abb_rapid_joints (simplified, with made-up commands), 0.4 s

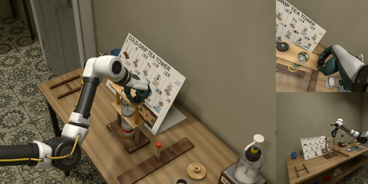R joints 41 42 84 12 -97 37, 514 -575 281, 0 -1 -100, 62 -78 1, 22, tips 14 29 124, 24 65 125, 6 67 125, -10 43 56, -22 42 51. Torso joints 379. Base. Camera -387 -773 1148, 72 15 -67, 21 -98 0
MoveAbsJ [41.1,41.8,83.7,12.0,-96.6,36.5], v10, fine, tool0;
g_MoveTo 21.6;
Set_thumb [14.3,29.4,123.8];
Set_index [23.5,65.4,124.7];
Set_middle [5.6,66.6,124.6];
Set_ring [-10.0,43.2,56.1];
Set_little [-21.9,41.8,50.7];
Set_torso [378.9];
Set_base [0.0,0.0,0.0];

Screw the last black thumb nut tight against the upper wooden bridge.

MoveAbsJ [41.3,41.8,83.6,12.0,-97.1,36.7], v10, fine, tool0;
g_MoveTo 8.7;
Set_thumb [14.8,28.4,123.8];
Set_index [23.6,66.6,124.7];
Set_middle [5.6,67.6,124.5];
Set_ring [-10.1,43.0,56.0];
Set_little [-21.2,41.0,51.3];
Set_base [-0.1,-0.1,0.0];
